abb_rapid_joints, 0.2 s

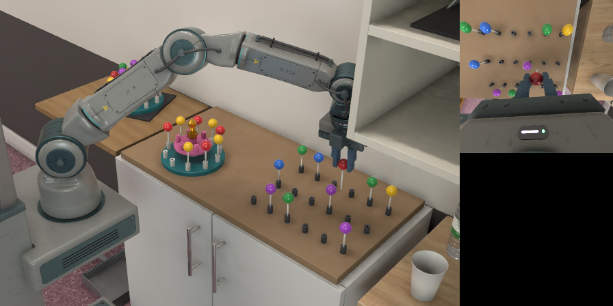R joints 38 46 -25 59 26 74 -69, 501 -492 188, 15 2 -99, 13 -99 0, 26. Torso joints 460. Base. Camera -565 -1136 976, 61 58 -53, 69 -72 1
MoveAbsJ [38.5,46.2,-24.7,59.4,26.0,74.4,-69.3], vmax, fine, tool0;
g_MoveTo 25.8;
Set_torso [460.0];
Set_base [0.0,0.0,0.0];

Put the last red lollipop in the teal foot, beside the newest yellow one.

MoveAbsJ [34.2,37.3,-24.4,72.0,23.1,71.4,-73.0], vmax, fine, tool0;
g_MoveTo 20.4;
